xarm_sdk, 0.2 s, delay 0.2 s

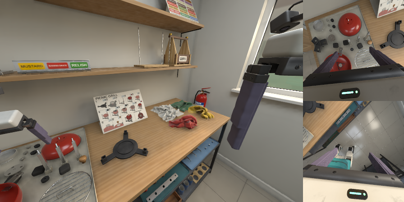R 337 -161 1258, 0 0 -100, 0 -100 0, 128. L 324 548 1098, 32 25 -91, 62 -78 0, 128. Base. Head 14 22. Camera 161 22 1393, 90 22 -38, 24 -97 0
right.set_servo_cartesian([336.5, -161.2, 1257.7, 180.0, 0.0, 0.0])
right.set_gripper_position(850)
left.set_servo_cartesian([323.9, 547.7, 1097.7, 179.9, -23.9, 38.4])
left.set_gripper_position(850)
base.move(0.0, 0.0, 0.0)
head.move(13.6, 22.2)

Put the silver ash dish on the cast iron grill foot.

right.set_servo_cartesian([336.1, -161.3, 1257.8, 180.0, 0.0, 0.0])
left.set_servo_cartesian([323.0, 547.5, 1097.7, 179.9, -23.9, 38.4])
base.move(91.1, -1.5, -2.4)
